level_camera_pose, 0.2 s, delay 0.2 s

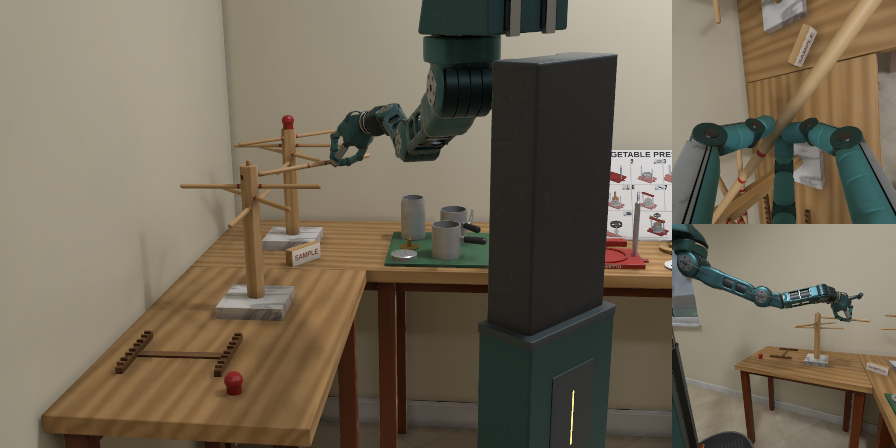R -9 426 2161, -46 76 46, 46 65 -61, 5, tips 0 -18 152, 6 4 147, -6 4 148. Base. Camera 778, -1 27 96, 100 3 0
R498607790454576546546565439005t500500500i500500500m500500500 B500500500

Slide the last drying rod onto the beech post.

R496606789453576545545564438000t500521488i484490488m515491488
